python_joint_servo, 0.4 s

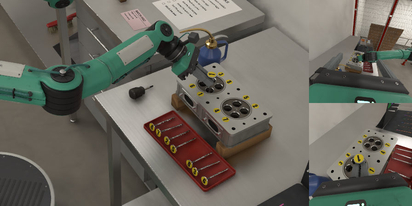R joints 82 0 -92 60 -147 69 -99, 832 60 137, 78 -11 -62, -14 -99 0, 4. L joints 31 40 8 121 -100 68 -11, 594 294 381, 71 -68 -16, -69 -72 -1, 110. Torso joints 661. Camera 784 -1118 1150, -7 72 -69, 99 12 3
right.servo_j([1.439, 0.000, -1.608, 1.047, -2.560, 1.213, -1.731])
right.gripper.move(0.004)
left.servo_j([0.545, 0.690, 0.143, 2.106, -1.751, 1.192, -0.195])
left.gripper.move(0.110)
torso.move(0.661)

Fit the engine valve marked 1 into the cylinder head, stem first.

right.servo_j([1.436, 0.002, -1.611, 1.051, -2.564, 1.213, -1.726])
right.gripper.move(0.000)
left.servo_j([0.545, 0.690, 0.144, 2.106, -1.751, 1.192, -0.195])
